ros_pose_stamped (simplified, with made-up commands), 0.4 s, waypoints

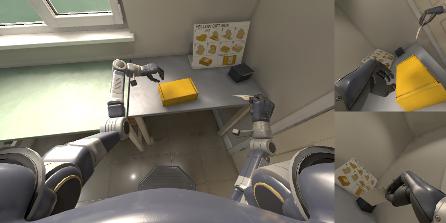R 465 -429 174, 89 -24 -39, 41 2 91, 0, tips 15 39 124, 21 50 125, 4 51 125, -12 46 121, -28 49 109. L 647 43 140, 18 -47 -87, -33 80 -50, 12, tips 15 -33 124, 21 -60 125, 4 -59 125, -13 -58 122, -27 -63 109. Base. Head 0 58. Camera 101 -1 645, 53 0 -85, 0 -100 0
right_pose: {position: {x: 0.4648, y: -0.4288, z: 0.1743}, orientation: {x: 0.629, y: 0.549, z: 0.306, w: 0.458}}
right_gripper: {position: 0.0000}
right_thumb: {thumb_x: 0.0150, thumb_y: 0.0391, thumb_z: 0.1236}
right_index: {index_x: 0.0206, index_y: 0.0503, index_z: 0.1250}
right_middle: {middle_x: 0.0038, middle_y: 0.0506, middle_z: 0.1245}
right_ring: {ring_x: -0.0124, ring_y: 0.0459, ring_z: 0.1212}
right_little: {little_x: -0.0276, little_y: 0.0492, little_z: 0.1087}
left_pose: {position: {x: 0.6467, y: 0.0427, z: 0.1400}, orientation: {x: -0.184, y: 0.948, z: -0.255, w: 0.047}}
left_gripper: {position: 0.0119}
left_thumb: {thumb_x: 0.0152, thumb_y: -0.0327, thumb_z: 0.1244}
left_index: {index_x: 0.0210, index_y: -0.0600, index_z: 0.1255}
left_middle: {middle_x: 0.0038, middle_y: -0.0591, middle_z: 0.1252}
left_ring: {ring_x: -0.0126, ring_y: -0.0583, ring_z: 0.1219}
left_little: {little_x: -0.0272, little_y: -0.0625, little_z: 0.1093}
base: {forward: 0.0000, left: 0.0000, turn_left: 0.000}
head: {pan: -0.001, tilt: 1.014}

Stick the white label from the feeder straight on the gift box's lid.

right_pose: {position: {x: 0.5011, y: -0.3365, z: 0.1747}, orientation: {x: 0.608, y: 0.569, z: 0.325, w: 0.448}}
right_thumb: {thumb_x: 0.0162, thumb_y: 0.0484, thumb_z: 0.1208}
right_index: {index_x: 0.0202, index_y: 0.0446, index_z: 0.1232}
right_middle: {middle_x: 0.0041, middle_y: 0.0473, middle_z: 0.1228}
left_pose: {position: {x: 0.6977, y: -0.0095, z: 0.1250}, orientation: {x: -0.217, y: 0.941, z: -0.252, w: 0.058}}
left_gripper: {position: 0.0000}
left_thumb: {thumb_x: 0.0153, thumb_y: -0.0400, thumb_z: 0.1244}
left_index: {index_x: 0.0210, index_y: -0.0509, index_z: 0.1256}
left_middle: {middle_x: 0.0038, middle_y: -0.0510, middle_z: 0.1253}
left_ring: {ring_x: -0.0126, ring_y: -0.0506, ring_z: 0.1215}
left_little: {little_x: -0.0272, little_y: -0.0543, little_z: 0.1094}
base: {forward: 0.0001, left: 0.0000, turn_left: 0.000}
